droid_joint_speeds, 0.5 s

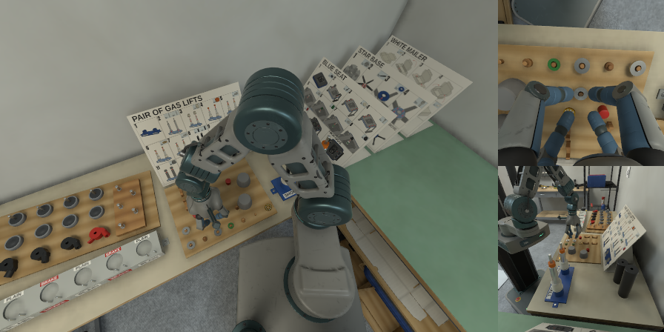R joints 1 -81 25 126 0 30 5, 278 304 71, 0 -1 -100, 25 97 -1, 38, tips 0 -28 158, 28 0 158, 0 29 158, -28 0 157. Torso joints 590. Base. Head 1 57. Camera 10 164 789, 55 1 -84, 2 -100 0

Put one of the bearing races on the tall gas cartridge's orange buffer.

[-0.01, 0.00, 0.19, 0.01, 0.02, -0.22, 0.00, 0.76, 0.000, 0.000, 0.000, 0.000, 0.000, 0.000, 0.000, 0.000, 0.000, 0.000, 0.000, 0.000, 0.000, 0.000, 0.000, 0.000, 0.00, 0.00]
